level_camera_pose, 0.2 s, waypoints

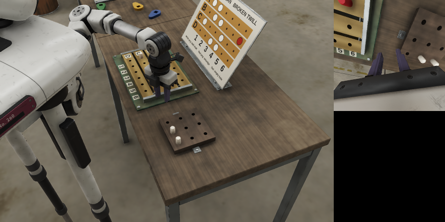R -56 771 838, 0 100 0, 78 0 -63, 33. Base. Camera 1722, -4 71 70, 100 5 0
R486693459500600500578500437033 B500500500

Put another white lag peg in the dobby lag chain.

R490693447500600500578500437033
